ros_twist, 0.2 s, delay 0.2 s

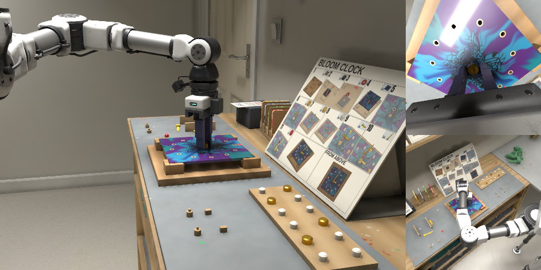R 707 -93 888, 0 0 -100, 93 37 0, 29. Base. Camera 42 -823 1182, 65 71 -27, 74 -67 0

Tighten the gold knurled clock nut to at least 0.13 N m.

twist: {linear: {x: 0.000, y: 0.000, z: -0.002}, angular: {x: -0.03, y: -0.03, z: 2.23}}
gripper: {position: 0.029}
cmd_vel: {linear: {x: 0.000, y: 0.000}, angular: {z: 0.00}}
